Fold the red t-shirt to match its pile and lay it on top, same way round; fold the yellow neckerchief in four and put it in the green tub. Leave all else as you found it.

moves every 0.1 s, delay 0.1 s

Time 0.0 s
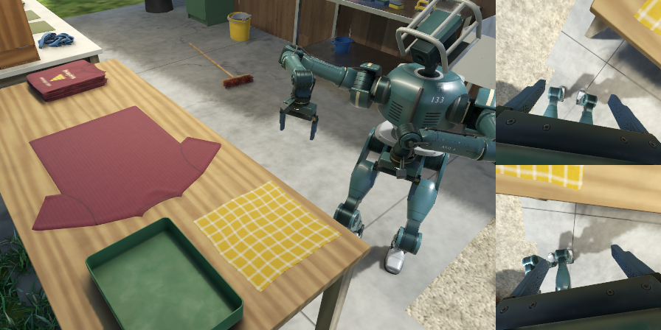C538 R544689541501600500415501553110e542646615 L611702475500600501415499553110e686657469

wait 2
B500498500
B500496500
B499494499
B499493499
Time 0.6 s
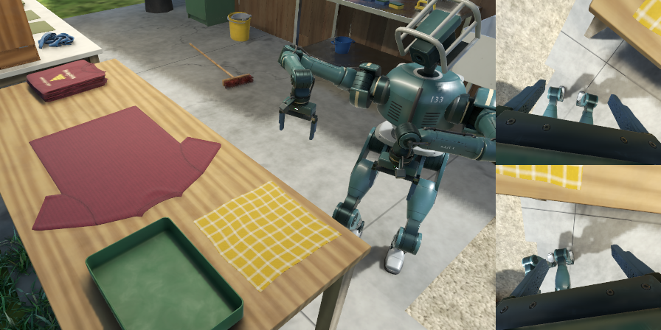C538 R543689542501600500415501553110e541646616 L610702476500600501415499553110e685657470

B499491499
B500490499
B499488498
B499486498
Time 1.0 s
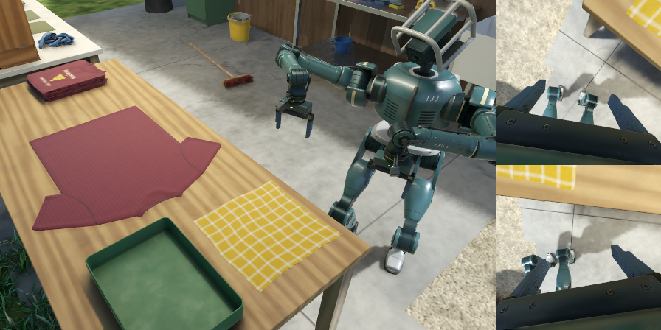C538 R539689545501600500415501553110e538646619 L606702479500600501416499554110e681657472

B499484498
B499482498
B498481498
B498479498
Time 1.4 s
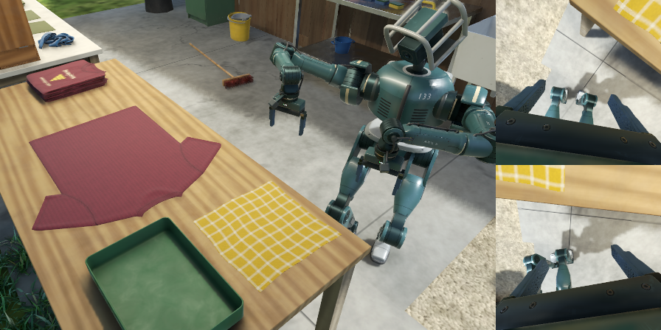C538 R533689550501600500416501554110e532646624 L600702484500600501416499554110e675657477

B498478498
B498476497
B498475497
B498473497
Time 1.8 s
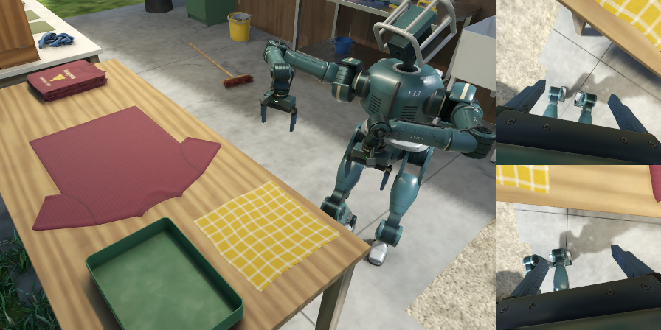C538 R525689557501600500416500554110e525646631 L591702490500600501416499555110e666657483

B498472497
B497470497
B497469497
B497468496
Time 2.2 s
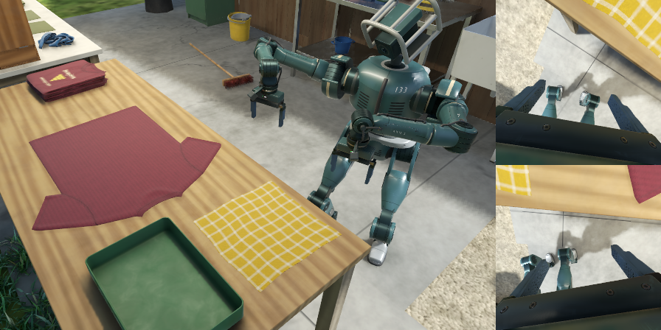C538 R515689566501600500417501555110e515646640 L580702498500600501417499555110e655657490

B498467496
B497466496
B497465496
B497464496
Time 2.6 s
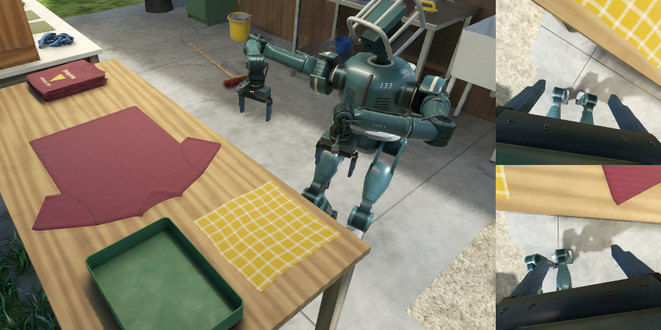C538 R503689576501600500417501556110e505646651 L568702508500600501417499556110e642657499

B497463496
B497462496
B497461496
B497460495
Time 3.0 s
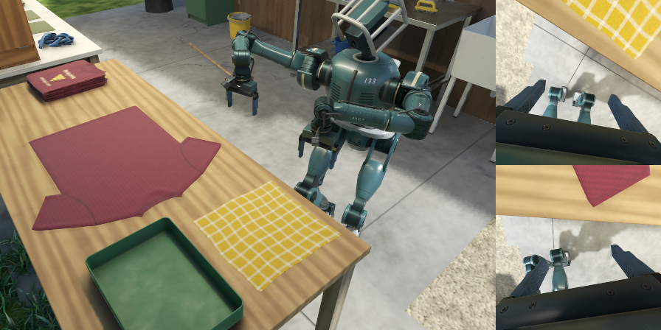C538 R490689588501600500418501557110e493646662 L554702519500600501418499557110e629657509

B496459495
B496459495
B497460496
B497459496
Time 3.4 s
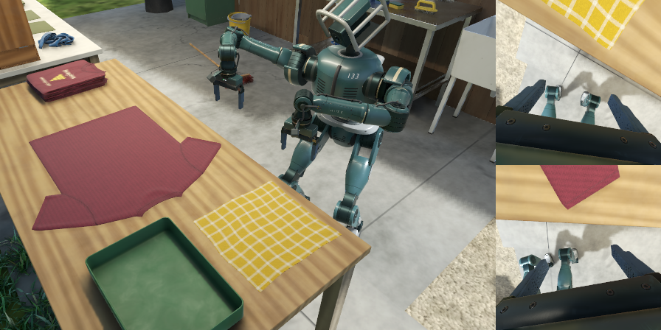C538 R477689601501600500419501558110e480646675 L539702531500600501419499558110e614657520

B496459495
B496458495
B496457495
B497457495
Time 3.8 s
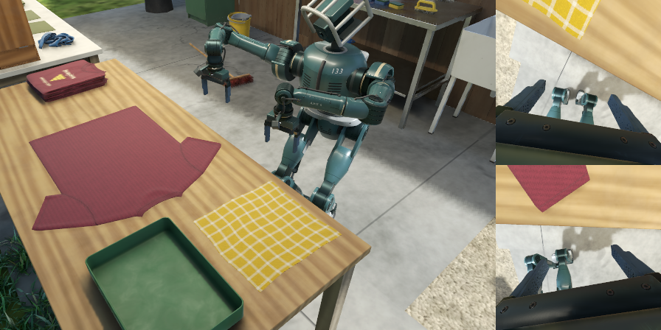C538 R463689614501600500420501559110e467646688 L525702543500600501420499560110e599657531

B497457495
B497458495
B496458496
B496458495
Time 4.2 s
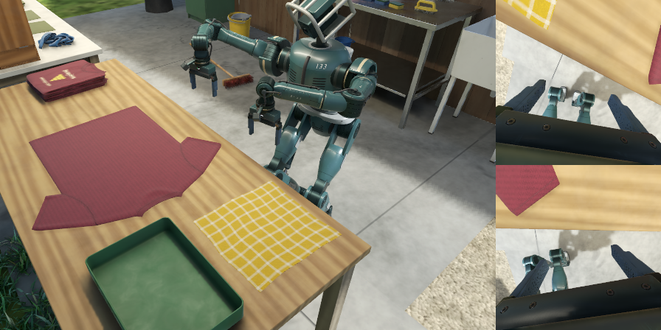C538 R449689627501600500420501561110e454646702 L510702556500600501421499561110e584657543

B496458495
B497459495
B497459496
B497460496
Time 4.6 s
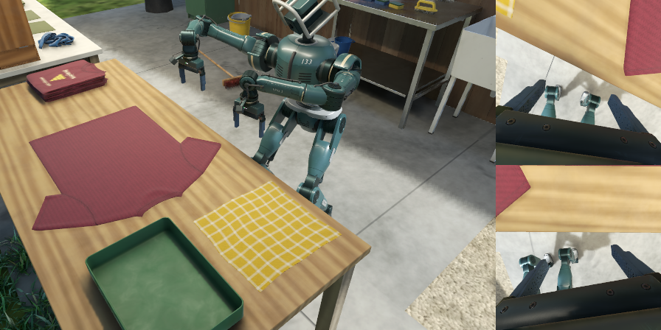C538 R435689641501600500421501562110e442646715 L495702569500600501421499562110e569657555

B496460496
B496460495
B497462495
B497463496
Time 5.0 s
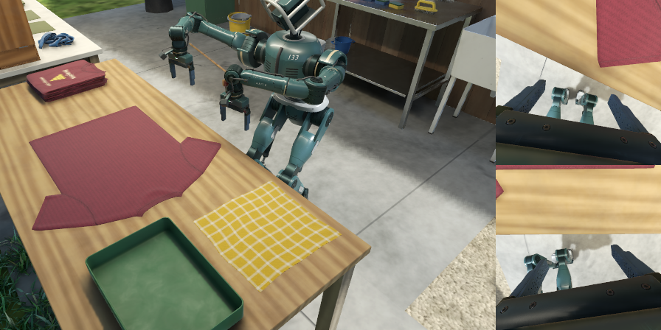C538 R423689655501600500422501563110e430646729 L482702582500600501422499563110e555657566

B497463496
B497464496
B497465496
B497467496
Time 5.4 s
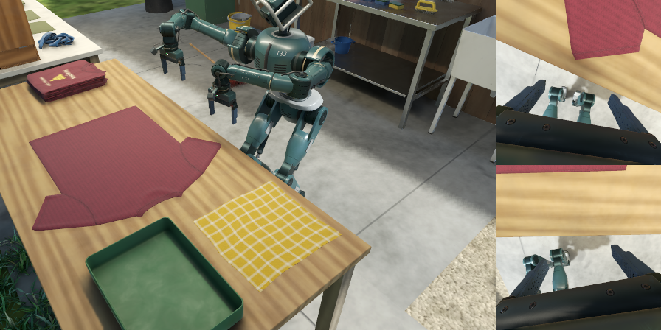C538 R411689666501600500423501564110e420646741 L470702593500600501423499564110e543657577

B497467496
B498468496
B498470497
B498472497
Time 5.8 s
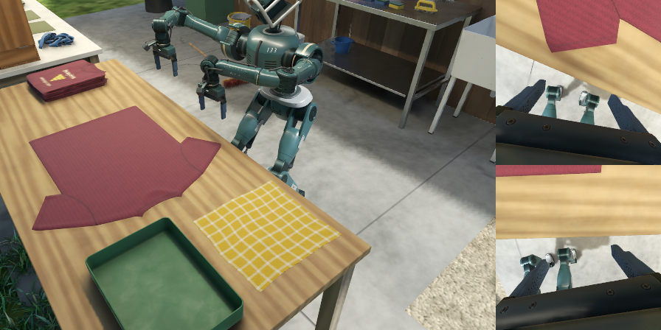C538 R401690677501600500424501564110e411646751 L459702603500600501424500565110e532657586

B497473497
B498473497
B498475497
B498477498
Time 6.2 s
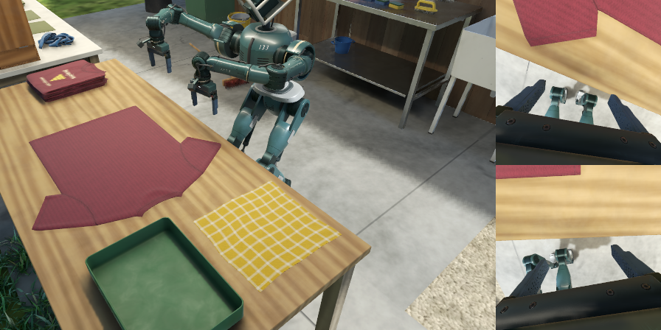C538 R393689686501600500424501565110e403646760 L450702612500600501424499565110e523657594

B498478498
B498480498
B499481497
B499483498
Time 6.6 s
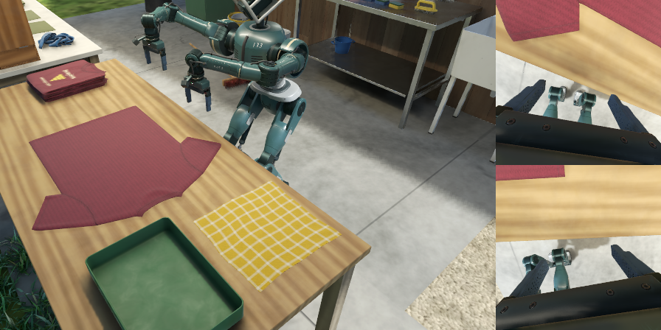C538 R387689693501600500425501566110e398646767 L443702618500600501425499566110e516657600

B499485498
B499487499
B499489499
B499490499
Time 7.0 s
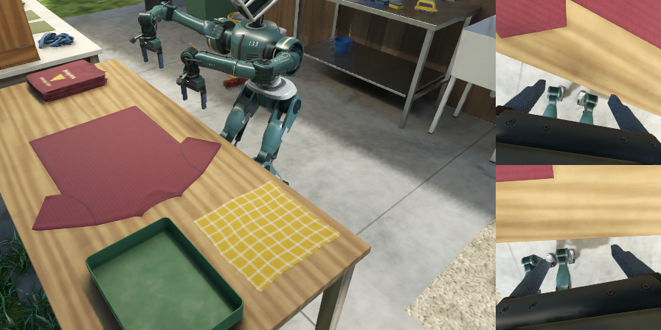C538 R383689698501600500425501566110e394646772 L439702623500600501425499566110e512657604

B499492499
B499493499
B500495499
hold
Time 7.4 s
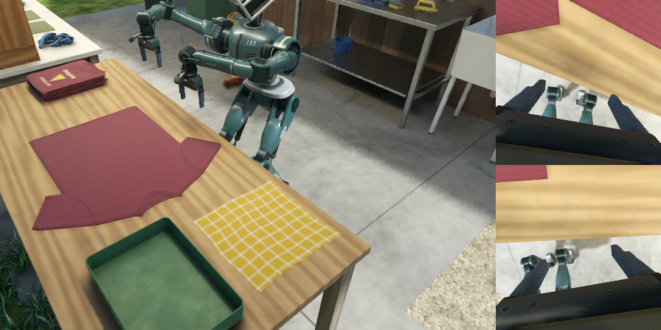C538 R381689701501600500425501566110e392646774 L437702625500600501425499566110e509657607

hold
hold
hold
hold
R498500498 L501500498500502500500
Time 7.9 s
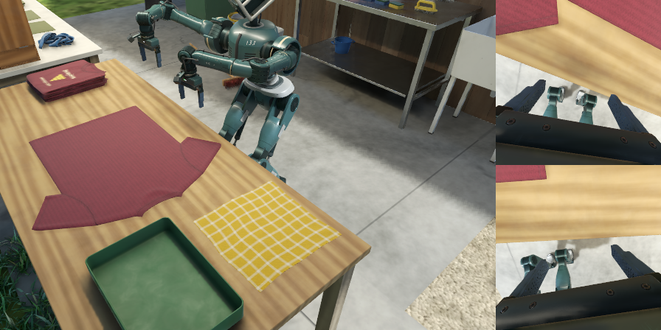C538 R381689701501600500425501566110e392646774 L436702625500600501425499566110e509657607

R497500496500500500496 L502501496500505500496
R495500494500501500500 L504502492500508500500
R493499492500501500494 L505502490500510500494
R491499490500502500500 L507502488500512500500
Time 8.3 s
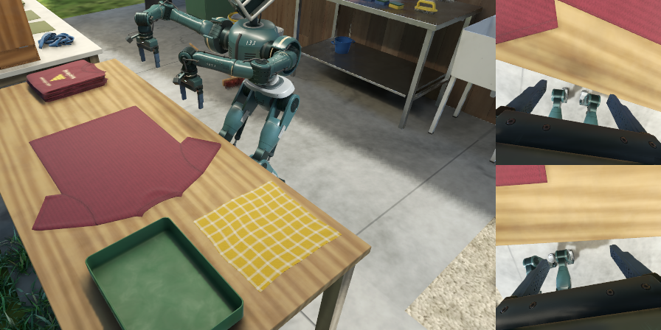C538 R379689698501600500426501567103e391645772 L438702622500600501432499574102e511658605

R490500489500502500496 L508503487500514500496
R489500489 L508503486500515500500
R489499489500501501497 L507503486500515500496
R489499488500502501500 L507502486500515500500
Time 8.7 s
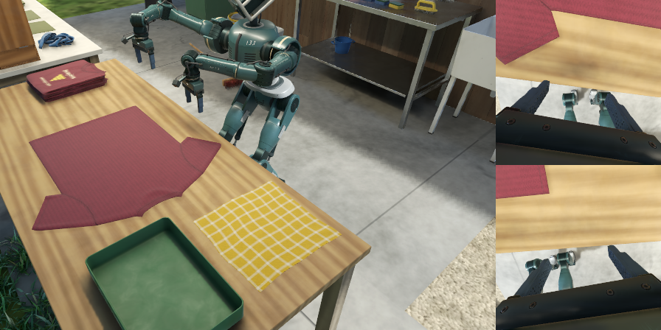C538 R374689694501600500427500568096e390643767 L441703616499600501450499586094e515659603

R489499488500502500497 L507503486500515500496
R489499488 L508503486500514499500
R489500489500501500497 L508503486500514499496
R489500489500502501500 L508502486500515500500
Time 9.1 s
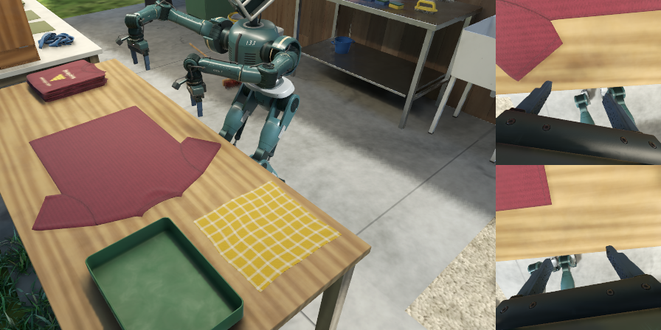C538 R369689689501600500429500570090e389642761 L444705610500600501469499595086e518661602

R489500489500502501496e500496487 L507502486500515500496
R489499488499502500500e501495487 L507503486500515500500
R489499489499502500497 L508503485500514500496e509499497
R489499489 L508503485500514500500
